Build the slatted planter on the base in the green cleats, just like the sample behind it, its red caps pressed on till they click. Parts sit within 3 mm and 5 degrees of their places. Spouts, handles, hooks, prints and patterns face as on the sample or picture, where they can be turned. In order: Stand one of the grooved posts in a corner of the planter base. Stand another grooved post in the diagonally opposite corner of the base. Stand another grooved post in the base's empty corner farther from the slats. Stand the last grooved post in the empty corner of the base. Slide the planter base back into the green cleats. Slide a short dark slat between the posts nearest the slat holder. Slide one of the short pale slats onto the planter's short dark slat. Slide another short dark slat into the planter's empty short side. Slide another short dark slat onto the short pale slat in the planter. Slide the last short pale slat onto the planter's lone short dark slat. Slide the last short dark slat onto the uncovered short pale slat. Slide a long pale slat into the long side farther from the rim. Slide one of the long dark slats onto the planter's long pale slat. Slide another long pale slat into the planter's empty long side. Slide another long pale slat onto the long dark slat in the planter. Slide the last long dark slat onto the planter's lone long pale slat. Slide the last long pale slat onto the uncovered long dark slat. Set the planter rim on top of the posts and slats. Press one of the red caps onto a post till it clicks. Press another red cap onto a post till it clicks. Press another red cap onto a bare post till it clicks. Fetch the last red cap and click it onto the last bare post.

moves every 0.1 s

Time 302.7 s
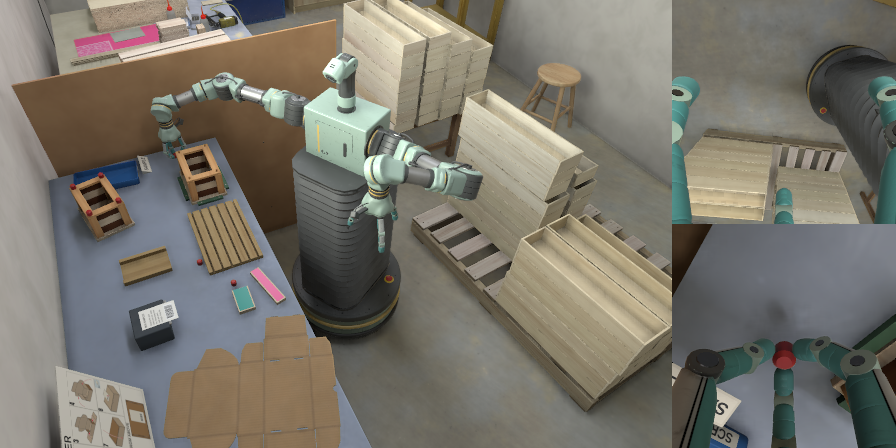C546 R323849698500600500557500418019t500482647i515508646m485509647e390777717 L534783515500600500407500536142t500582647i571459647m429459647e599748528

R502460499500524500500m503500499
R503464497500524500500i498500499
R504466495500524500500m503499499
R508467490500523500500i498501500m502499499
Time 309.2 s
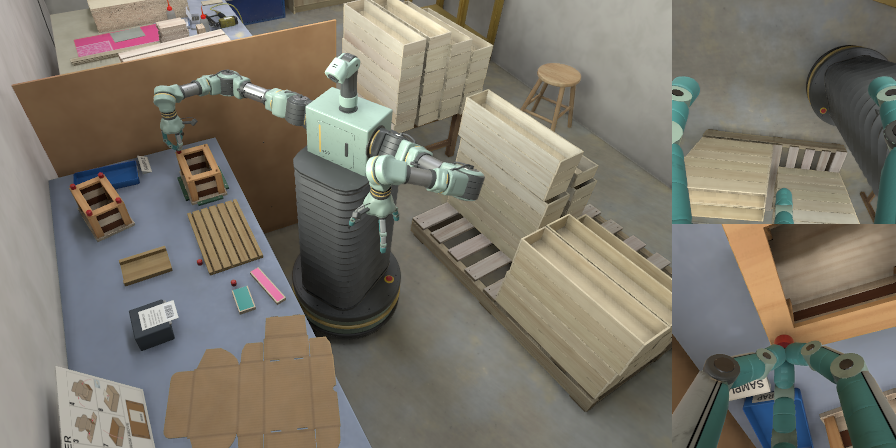C546 R337824675498600500462499408001t500493646i508505646m492505647e392775719 L535783515499600500407499536142t500582647i571459647m429459647e598748528

hold
R501506502t500505498i494497497m506496496
R501497502t500497500i500500499m499500498
R501495501t500488500i508504500m492504499
R501495501t500485501i510506501m489506501
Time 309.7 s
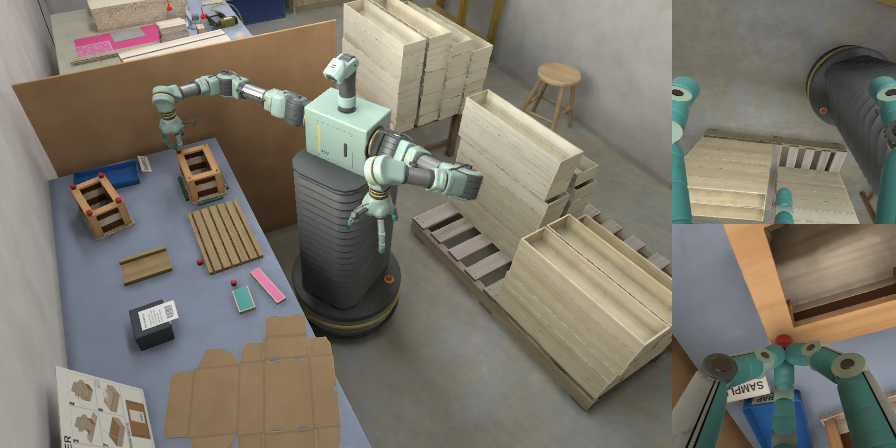C546 R337824675500600501462501408005t500490646i509505645m491505645e391775719 L533783515500600500407500536142t500582647i571459647m429459647e598748528

R502498501
R503503501
R503509501m498501500
R501513500
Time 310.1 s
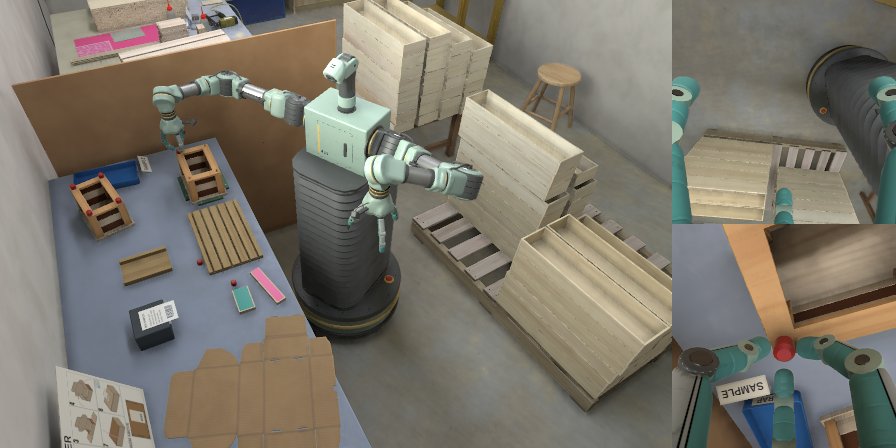C546 R337825675500600500462500408026t500478647i518510647m482511647e392776719 L534783515500600500407500536142t500582647i571459647m429459647e599748528

R501510500
hold
hold
hold
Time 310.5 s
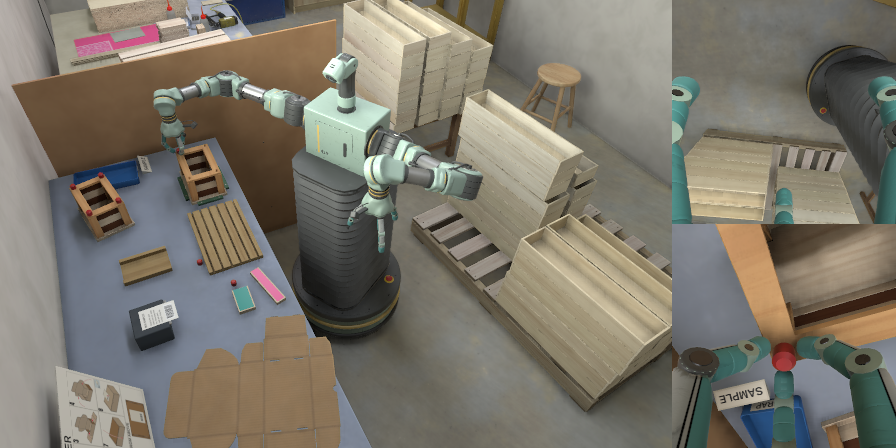C546 R337828675500600500462500408027t500478647i518511647m482511647e392776719 L533783515500600500407500536142t500582647i571459647m429459647e599748528

R501498501
hold
Rt500506500i495497500m504498500
hold
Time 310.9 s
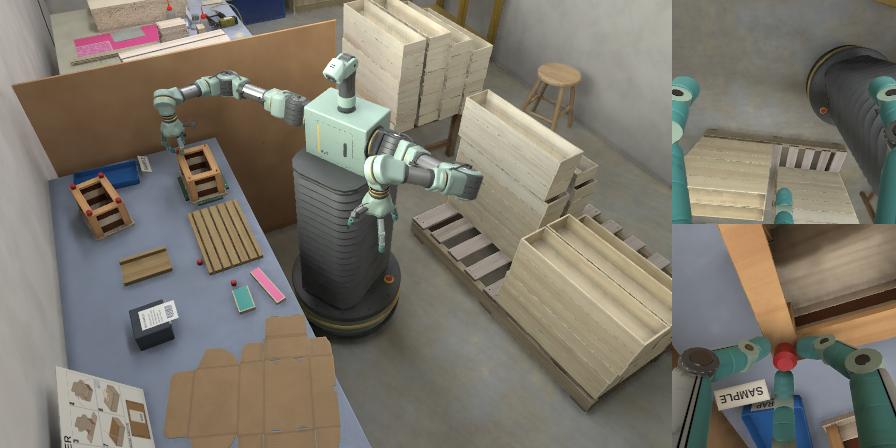C546 R337828676500600500462500408027t500478647i518511647m482511647e392776720 L534783515500600500407500536142t500582647i571459647m429459647e599748528

Rt500502499i498499499m501499499
Rt500506497i492495496m508496497
Rt500501499i498499499m501499500
Rt500503499i496498498m502499499
Rt500506498i491495496m506497497
R501497501t500509496i488493493m510494494
Ri488493494
R501496500m509495496
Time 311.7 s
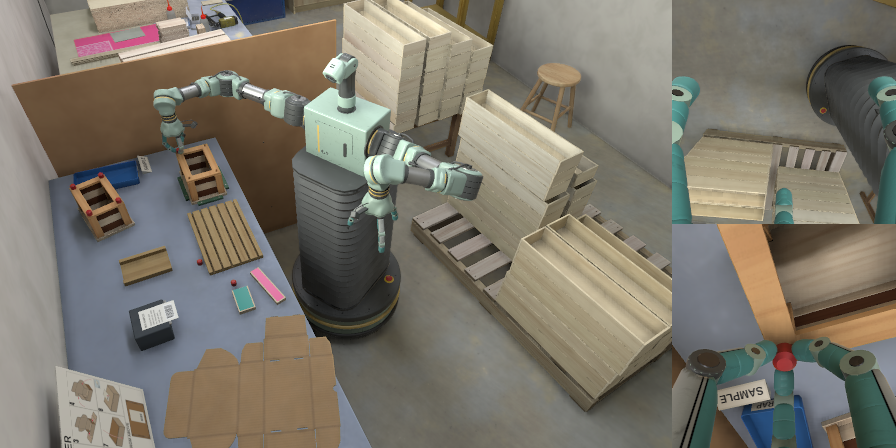C546 R337828676500600500462500408016t500485646i514508646m487508645e392776720 L533783515500600500407500536142t500582647i571459647m429459647e599748528

Rm510494495
Rt500509496i487492493m511494495
Rt500510496i486492493m511494494
Rt500509496i487492493
Ri488493493m510494495
R502496501t500508496i489494494m509495495
Rt500507497i490494495m508496496
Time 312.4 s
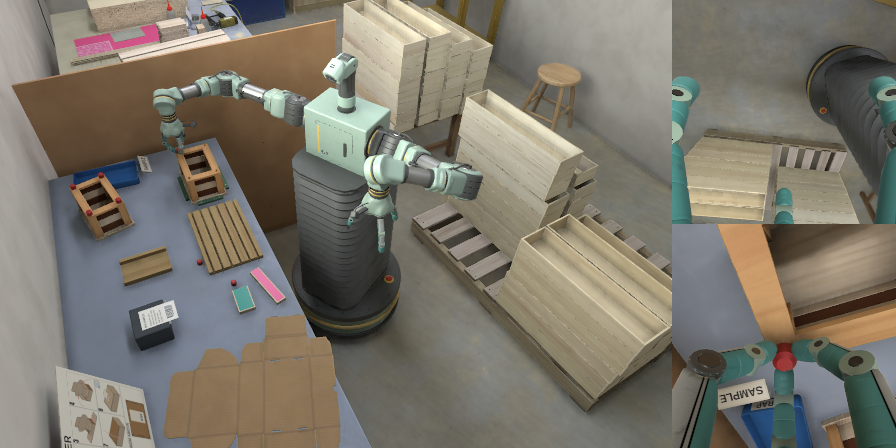C546 R337828676500600500462500408015t500485646i514508646m487508645e392776719 L533783515500600500407500536142t500582647i571459647m429459647e599748528

Rm507496496
R501497500t500506497i491495495
Rm506496497
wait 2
Ri490494495m507496496
R501498501t500507497m508496496
R501500501
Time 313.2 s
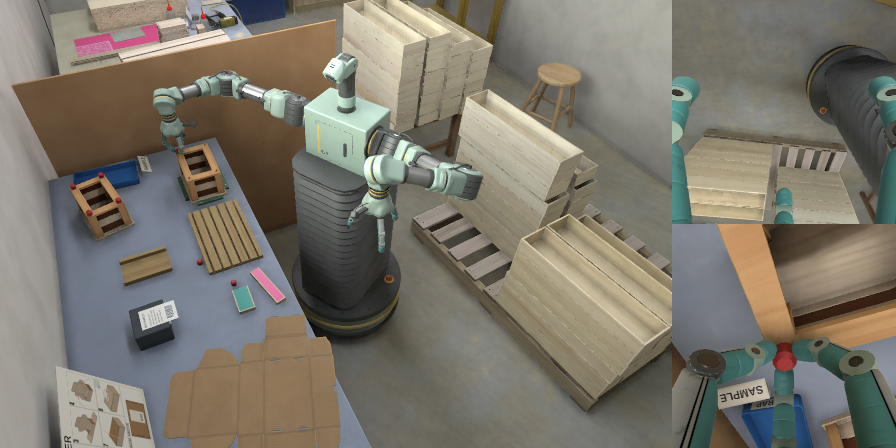C546 R337827676500600500462500408016t500484646i514508647m487508645e392776719 L534783515500600500407500536142t500582647i571459647m429459647e599748528

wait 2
R502498500
Rt500505497i492495495m506497497
Rt500504498i493496496m504498498
hold
Rt500506498i492495496m506497497
Rt500487500i510506500m491505499
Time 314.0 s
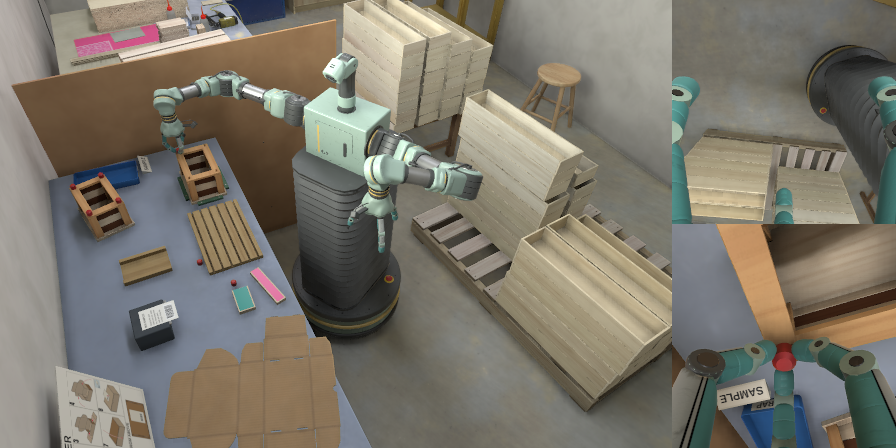C546 R337828676500600500462500408016t500484646i514508646m486508646e392776720 L533783515500600500407500536142t500582647i571459647m429459647e599748528

Rt500486498i509505498m492505498
Rt500488497m492505498
Rt500496500i505503500m494504501
Rt500502502i501500502m498501502
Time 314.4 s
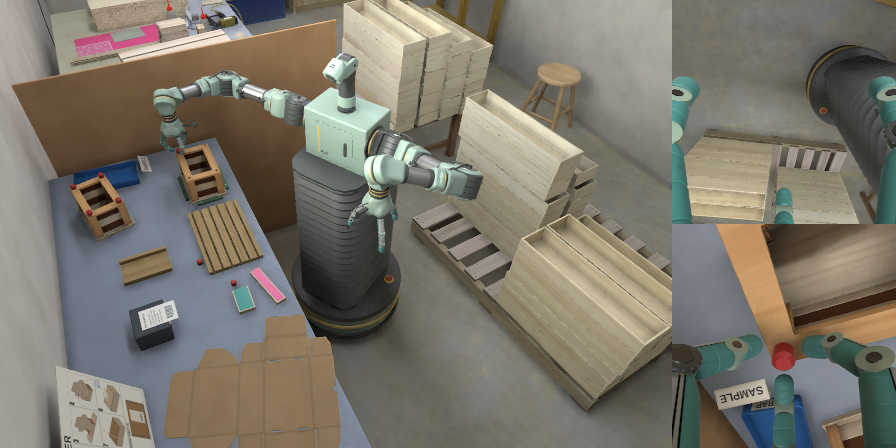C546 R337828676500600500462500408038t500471644i522513645m478513644e392776720 L534783515500600500407500536142t500582647i571459647m429459647e599748528

Rt500504503i499500502m500500503
Ri498499501
Rm502499501
Rt500501500
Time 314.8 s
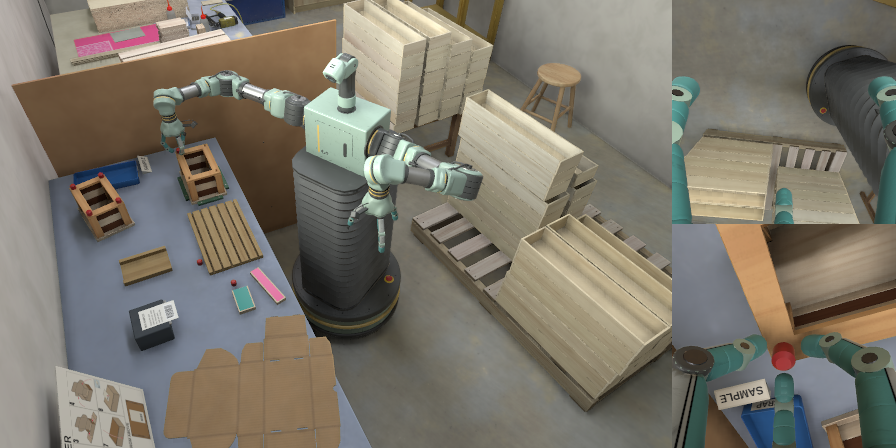C546 R337828676500600500462500408034t500475647i522512646m478513647e392776720 L534783515500600500407500536142t500582647i571459647m429459647e599748528

hold
hold
R501488500
R502476499
R505461492500496500500
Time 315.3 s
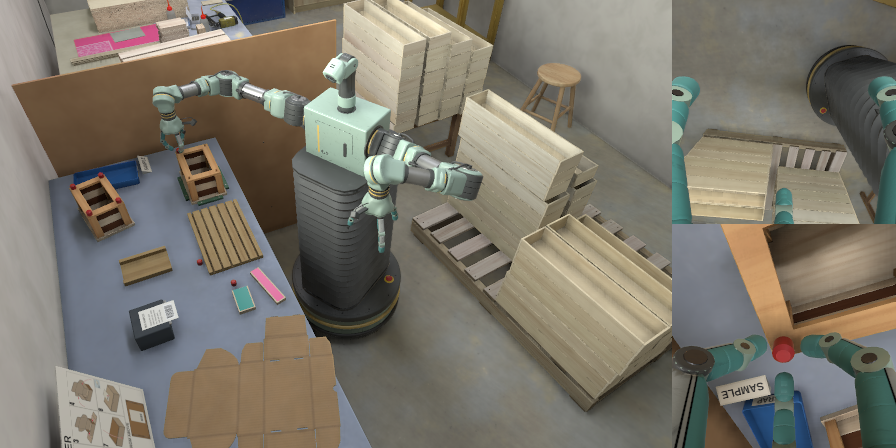C546 R337823675500600500462500408034t500475647i521512646m479513647e392775719 L533783515500600500407500536142t500582647i571459647m429459647e599748528

R511455482500492500500
R519467465500489500500
R527486451500489500500
R532505442500489500500
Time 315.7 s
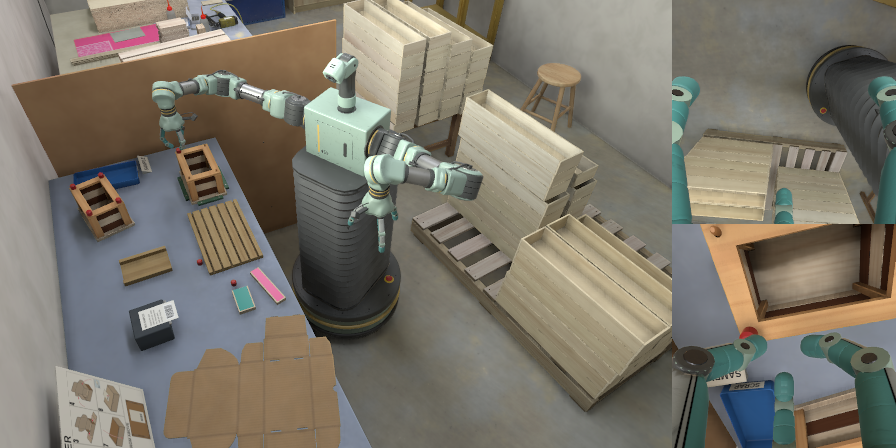C546 R342814666500600500472500404034t500475647i521512646m479513647e389773715 L534783515500600500407500536142t500582647i571459647m429459647e599748528

R533512440500490500500
R533515440500490500500
R533515440499490500500e486495467
R533515439499490500500e485494463
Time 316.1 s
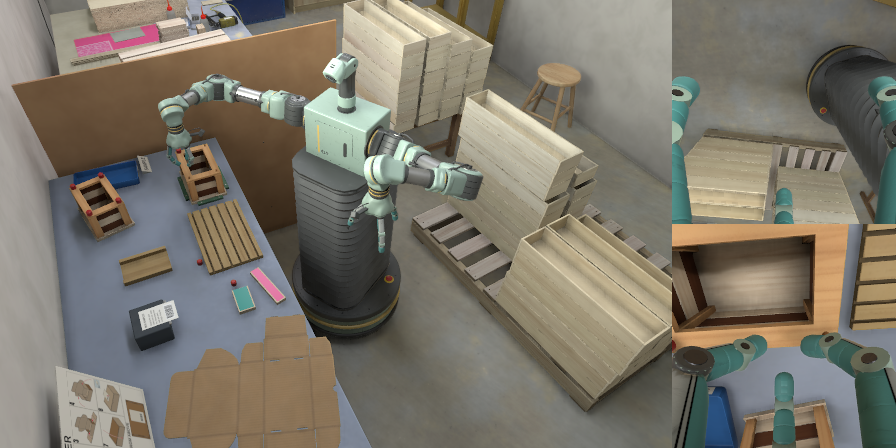C546 R354820642500600501485500401034t500475647i521512646m479513647e384772706 L534783515500600500407500536142t500582647i571459647m429459647e599748528

R533515440499490499500
R533515440500490500500
R533516440500490499500
R533515439499490500500
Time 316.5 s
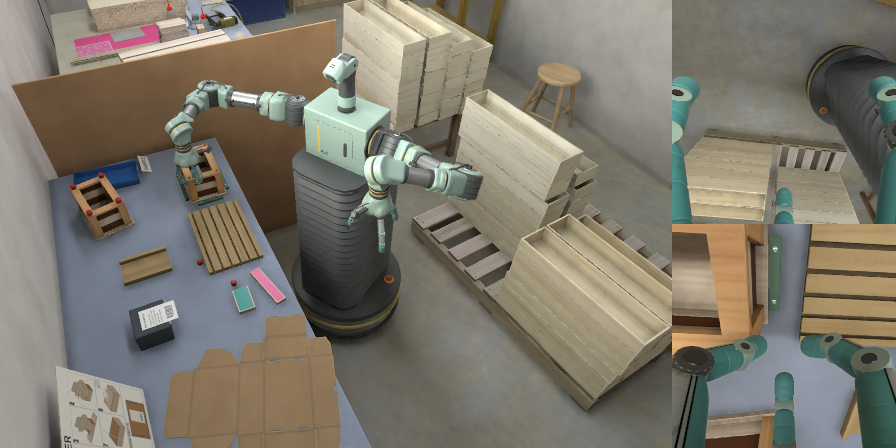C546 R364825621500600501497501400034t500475647i521512646m479513647e379771691 L534783515500600500407500536142t500582647i571459647m429459647e599748528

R533515440499490500500
R532515440499490500500
R532515440499490500500
R532515440499490500500e500504437
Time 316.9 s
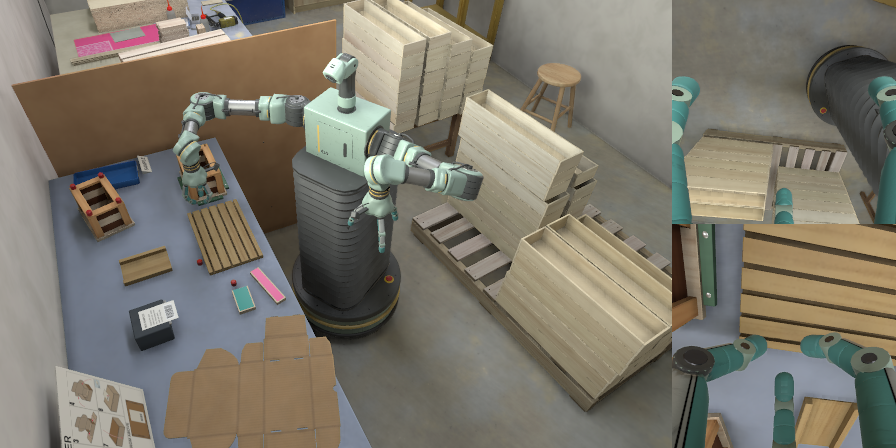C546 R373830602500600500507500400034t500475647i521512646m479513647e376773672 L534783515500600500407500536142t500582647i571459647m429459647e599748528

R533515440500490500500
R532515441500490500500
R533515440500490500500
R532516440499490500500
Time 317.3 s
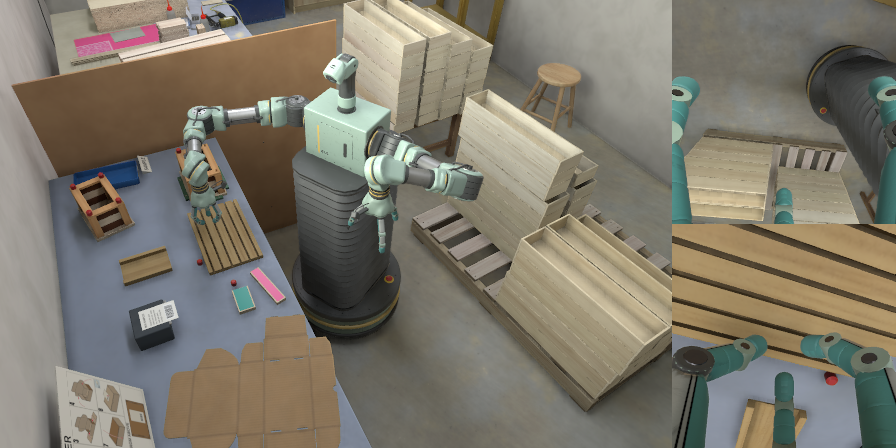C546 R385837578500600501521501402034t500475647i521512646m479513647e377775651 L534783515500600500407500536142t500582647i571459647m429459647e599748528

R532515440499490500500
R532515441499490500500
R532515441499490500500
R532515441499490500500
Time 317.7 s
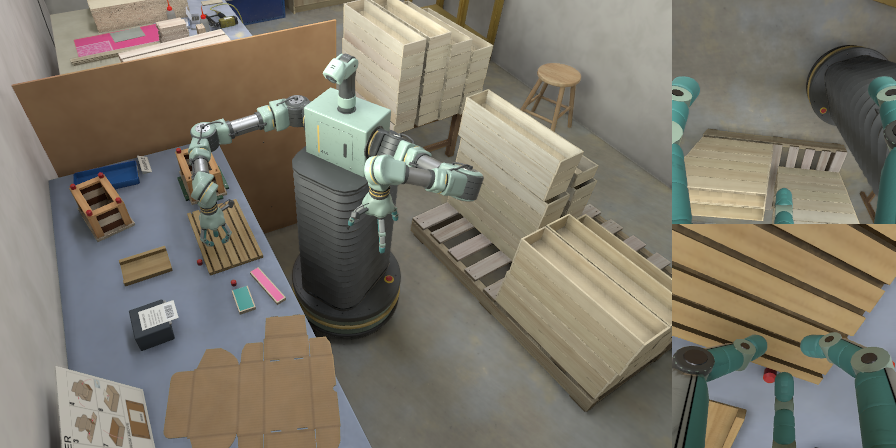C546 R395843557500600501532500405034t500475647i521512646m479513647e384778629 L534783515500600500407500536142t500582647i571459647m429459647e599748528

R532516441499490500500
R532515441499490500500
R531515443499490500500
R528513448499491501500
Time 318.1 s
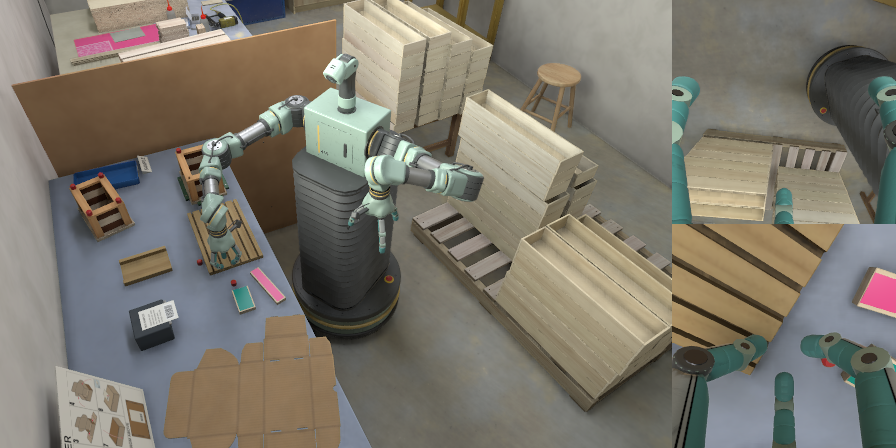C546 R406848536501600500543500410034t500475647i521512646m479513647e397781608 L534783515500600500407500536142t500582647i571459647m429459647e599748528

R524511456499493501500
R517507468499495501500
R511504480499496500500
R505501491
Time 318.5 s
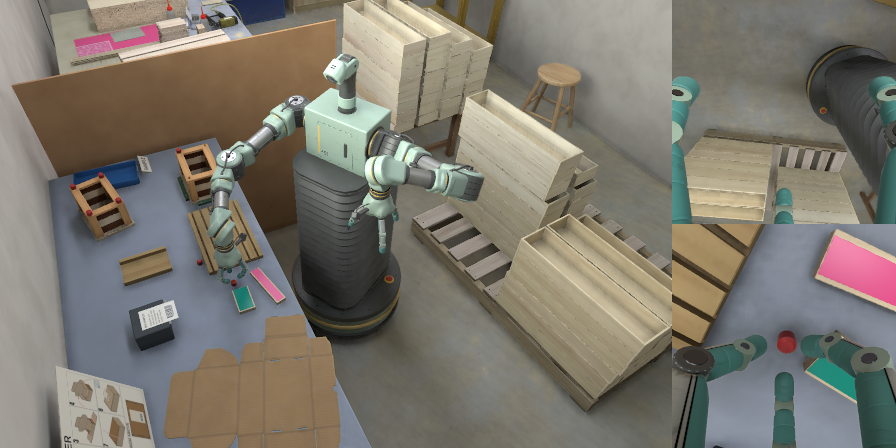C546 R411851524500600500549500413034t500475647i521512646m479513647e411783595 L534783515500600500407500536142t500582647i571459647m429459647e599748528

hold
hold
hold
L500499501
hold
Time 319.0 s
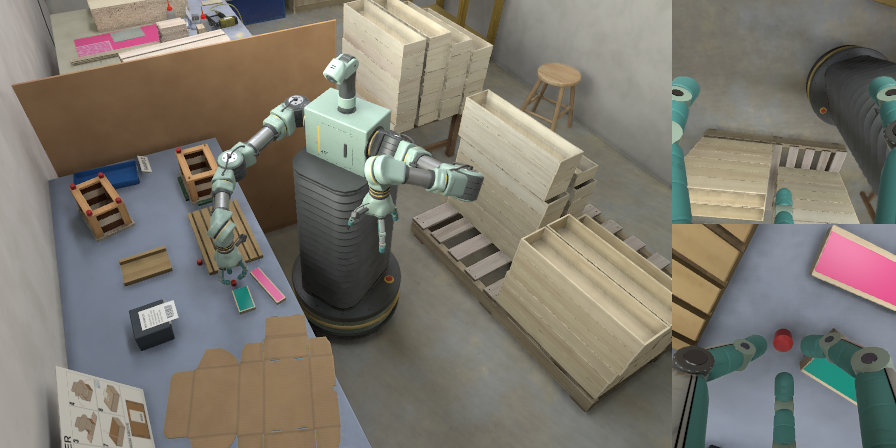C546 R412851524500600500550500413034t500475647i521512646m479513647e412784594 L534783515500600500407500536142t500582647i571459647m429459647e599748528

hold
hold
R499499503
hold
hold
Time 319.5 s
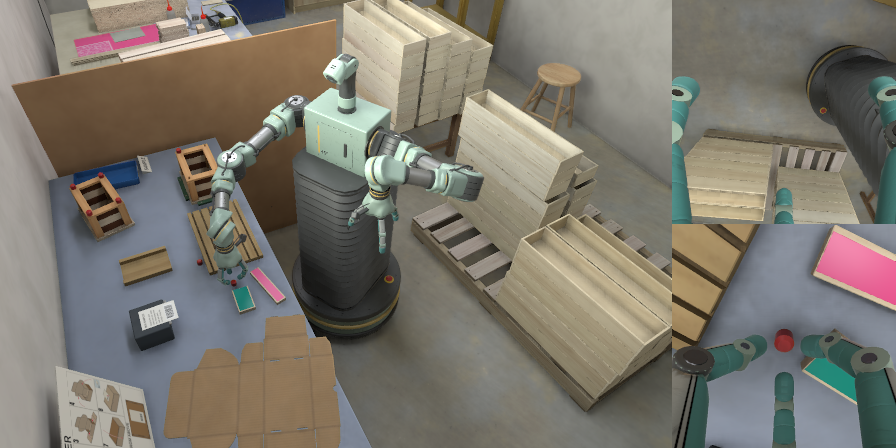C546 R411852524500600500550500413034t500475647i521512646m479513647e412784594 L534783515500600500407500536142t500582647i571459647m429459647e599748528

hold
R500502502
R500507502
R500513502
R500515502
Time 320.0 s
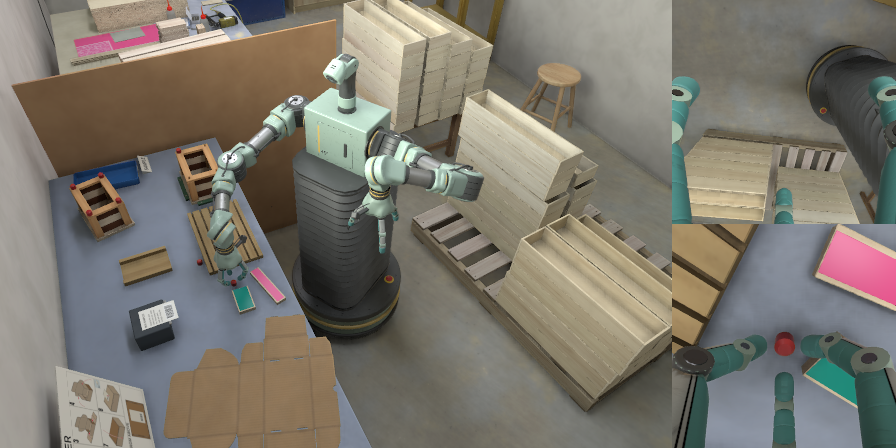C546 R411854524500600500550500413034t500475647i521512646m479513647e412785594 L534783515500600500407500536142t500582647i571459647m429459647e599748528

R500514501
R500510502
R500505502
R500501502
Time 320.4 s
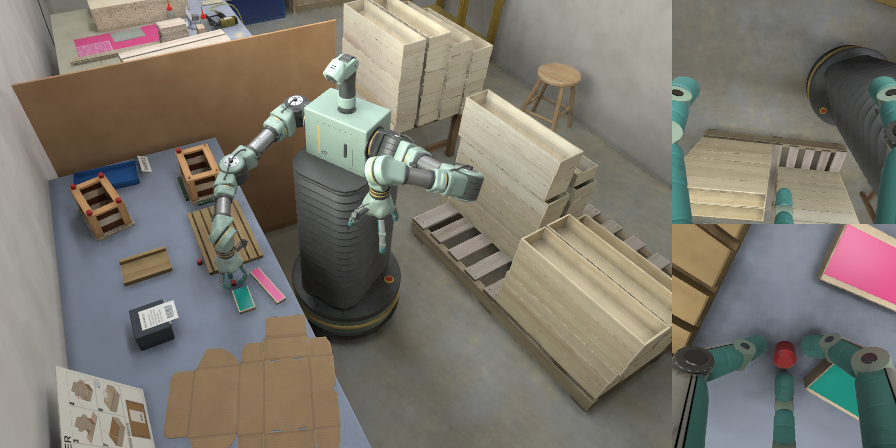C546 R411858524500600500550500413034t500475647i521512646m479513647e413788594 L534783515500600500407500536142t500582647i571459647m429459647e599748528

hold
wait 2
Rt500508500i494496500m506496500
hold
hold
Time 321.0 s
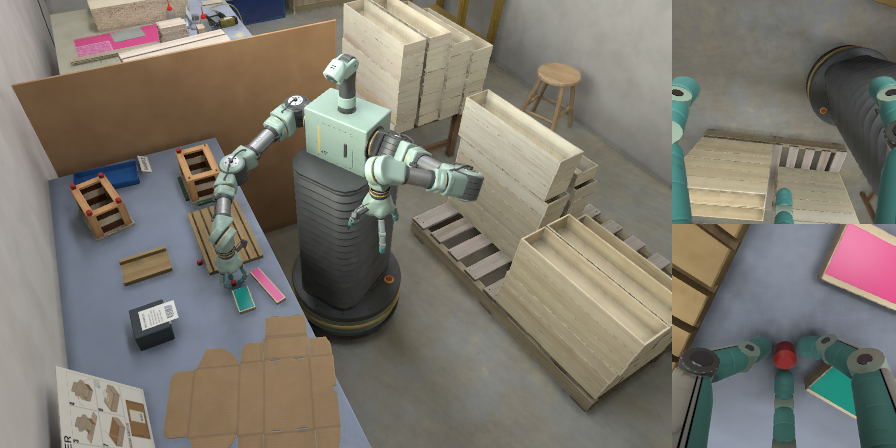C546 R411859524500600500550500413024t500481647i518510647m482510647e413788594 L534783515500600500407500536142t500582647i571459647m429459647e599748528

hold
hold
Ri499500500
hold
